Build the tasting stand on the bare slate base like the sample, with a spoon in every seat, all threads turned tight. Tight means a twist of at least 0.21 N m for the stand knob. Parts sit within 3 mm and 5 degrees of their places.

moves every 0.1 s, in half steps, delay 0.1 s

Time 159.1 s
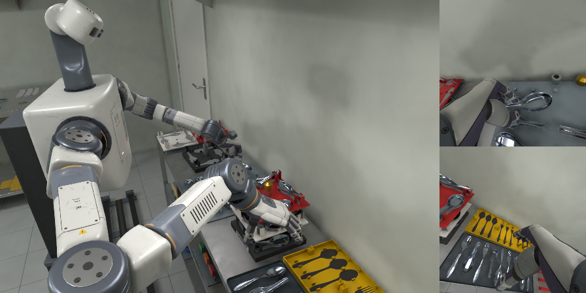C527 R523637397500600500599500514096t515488623i521606624m504606625r487607622l472604602e451587324 L509687573518597483442496418001t516466624i521440626m506460564r491469578l479462554e409618587

L414502550500426500500
L412502551502422501500
L410504555502420501500e477494505
L411502553500420500500
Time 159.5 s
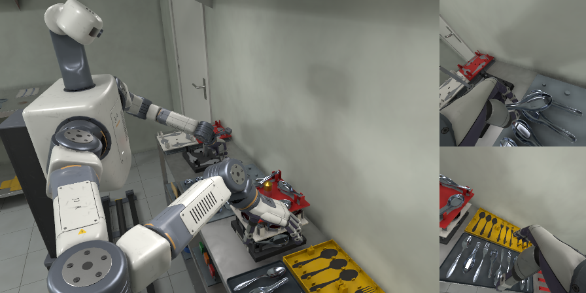C527 R523637397500600500599500514096t515488623i521606624m504606625r487607622l472604602e451587324 L494687583524597493486496401001t516466624i521440626m506460564r491469578l479462554e403618588

L411504553499422502500
L419504549499426502500i499500499
L429508543501436503500
L446520534502452501500
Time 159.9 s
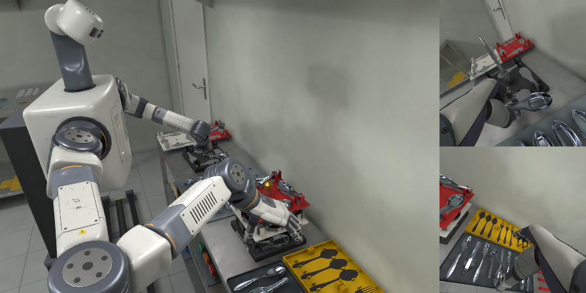C527 R523637397500600500599500514096t515488623i521606624m504606625r487607622l472604602e451587324 L477688593524597505536496407001t516466624i521441626m506460564r491469578l479462554e398617589

L462532523499466502500
L481538512499482502500
L492534504500492500500
L499522502
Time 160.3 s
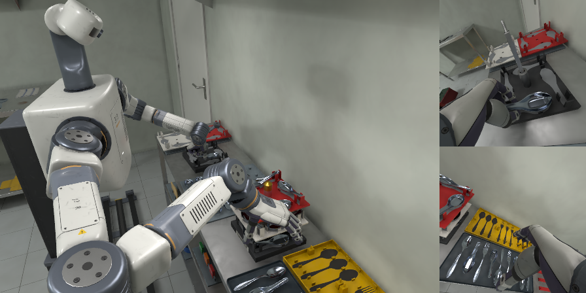C527 R523637397500600500599500513096t515488623i521606624m504606625r487607622l472604602e451587324 L469693599522597511559496419001t516466624i520440625m506460564r491469578l479462554e397619587

L500508500
hold
hold
L500500500
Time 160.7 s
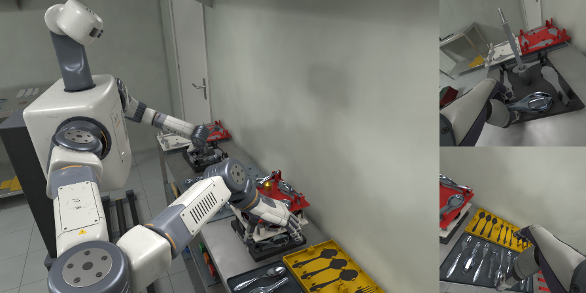C527 R523637397500600500599500514096t515488623i521606624m504606625r487607622l472604602e451587324 L469696599522597511559496419001t516466624i520440625m506460564r491469578l479462554e397621586

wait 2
L499500502499502502500
L499502504
L499506504500502500500
L499512502
L499516502
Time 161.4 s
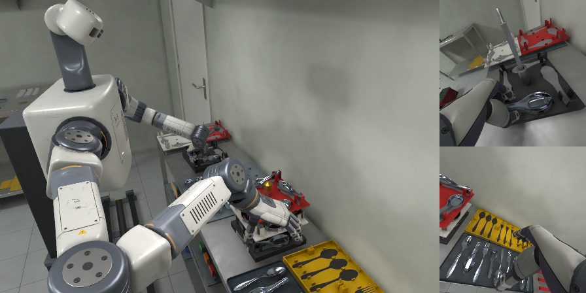C527 R523637397500600500599500514096t515488623i521606624m504606625r487607622l472604602e451587324 L469696599521597511558496419001t516466624i520440625m506460564r491469578l479462554e397621586

L500516500
L500510500
hold
hold
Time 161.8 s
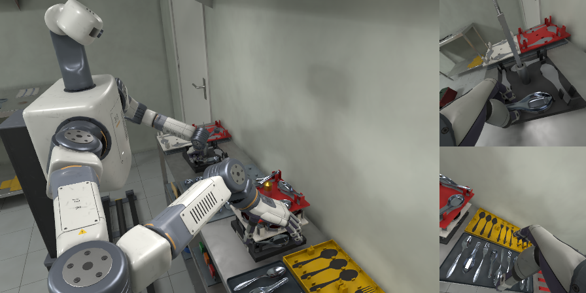C527 R523637397500600500599500514096t515488623i521606624m504606625r487607622l472604602e451587324 L469699599521597511558496419001t516466624i520440625m506460564r491469578l479462554e397622585

hold
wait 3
Lt499508500i496493501m501498509r500492490l500500504
hold
Ll500499504
